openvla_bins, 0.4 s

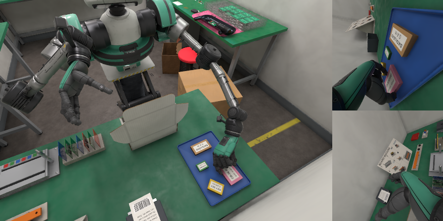R -201 -15 443, 71 70 -11, -70 68 -20, 96, tips 15 -12 123, 21 106 124, 4 106 125, -13 107 122, -28 104 102. L 248 233 669, 33 92 19, 88 -37 28, 36, tips 15 -12 124, 15 -81 125, 6 -44 70, -10 -40 62, -21 -40 56. Base. Camera 692, -3 -63 -77

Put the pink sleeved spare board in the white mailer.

128 128 128 128 128 128 255 128 128 128 128 128 128 128 128 128 128 128 128 128 128 128 127 116 113 128 128 128 55 128 128 128 128 129 128 128 128 125 128 127 126 127 127 126 128 128 128
